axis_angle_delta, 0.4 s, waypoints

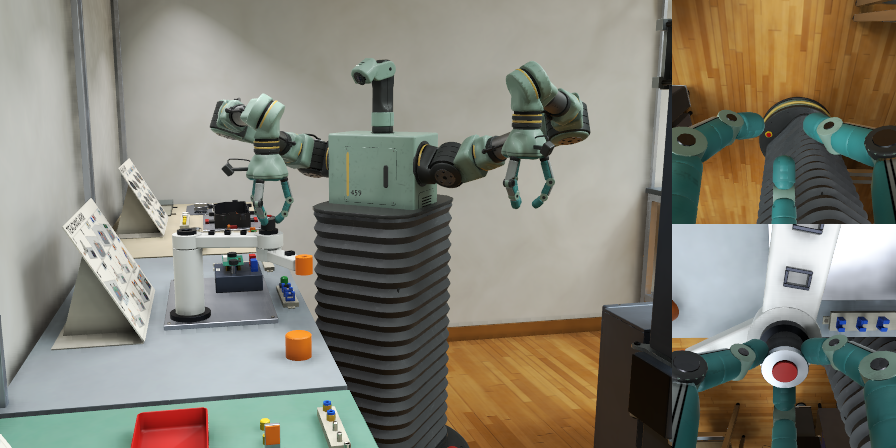R 548 -36 236, 0 0 -100, -99 -17 0, 27, tips 0 -21 146, 20 11 146, -18 11 146. L 420 520 298, 0 -1 -100, 95 -31 0, 34, tips 0 25 147, 22 -13 147, -21 -12 147. Base. Camera 1892 909 522, -85 -49 -18, -49 87 -1

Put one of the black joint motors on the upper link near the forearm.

right position: -0.1 0.0 -1.4; rotation: -0.18 0.03 -0.98 0.8; gripper: 1.3; thumb: 0.0 1.9 -0.9; index: -2.3 -1.3 -1.3; middle: 2.3 -1.3 -1.4
left position: 0.0 -0.1 0.0; gripper: 3.5; thumb: 0.0 0.1 0.1; index: 0.0 0.0 0.0; middle: 0.0 0.0 0.0
base: 0.0 0.0 0.0
